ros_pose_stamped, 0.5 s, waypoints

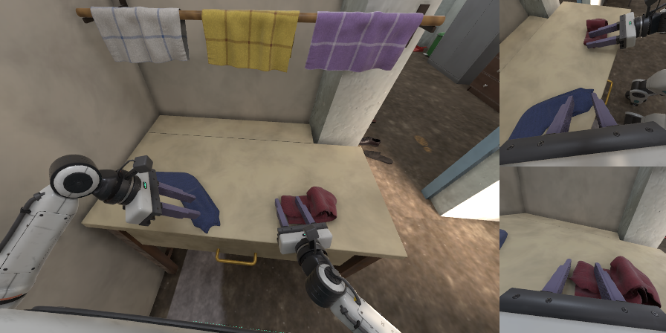R 471 -83 807, 92 21 -33, 22 -98 0, 57. L 389 192 878, 28 -50 -82, -87 -49 0, 44. Base. Head 6 49. Camera 148 8 1339, 66 7 -75, 10 -100 0
right_pose: {position: {x: 0.4714, y: -0.0831, z: 0.8067}, orientation: {x: -0.811, y: -0.091, z: -0.575, w: 0.064}}
right_gripper: {position: 0.0567}
left_pose: {position: {x: 0.3888, y: 0.1918, z: 0.8780}, orientation: {x: 0.824, y: -0.480, z: 0.260, w: 0.151}}
left_gripper: {position: 0.0436}
base: {forward: 0.0000, left: 0.0000, turn_left: 0.000}
head: {pan: 0.099, tilt: 0.850}

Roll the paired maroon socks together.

right_pose: {position: {x: 0.4716, y: -0.0834, z: 0.7986}, orientation: {x: -0.811, y: -0.087, z: -0.575, w: 0.061}}
base: {forward: 0.0001, left: 0.0000, turn_left: 0.000}
